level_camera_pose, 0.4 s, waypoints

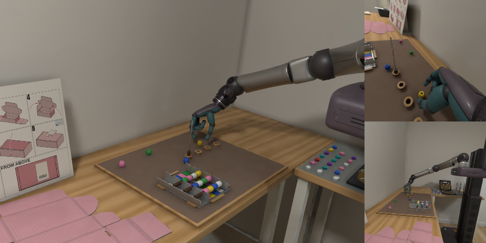R 119 543 1302, -3 93 -37, -100 0 8, 21, tips 15 22 124, 15 72 125, 7 43 74, -10 40 66, -22 39 60. Base. Camera 593, 3 35 94, 100 -9 0
R530636576497593463400500508021t500500500i500500500m500500500r500500500l500500500 B500500500

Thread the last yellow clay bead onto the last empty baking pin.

R529641576497593463400500508011t500507500i499493500m500500499l501500500
